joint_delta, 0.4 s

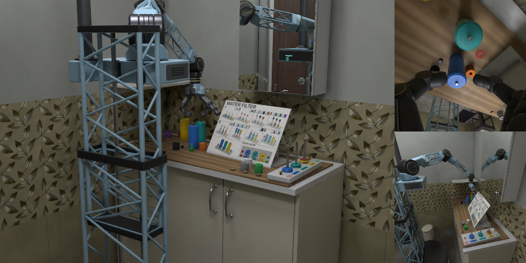R joints -41 73 -35 73 40 52 64, 784 268 1043, -9 -9 -99, 42 -91 5, 43, tips 0 -34 158, 30 124 157, 0 32 160, -30 122 159. Torso joints 854. Base. Camera -1349 -1188 1493, 81 55 -20, 56 -83 0

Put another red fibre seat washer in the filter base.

R564573525447530483505499t500500500i500500500m500500500r500503497 B500500500
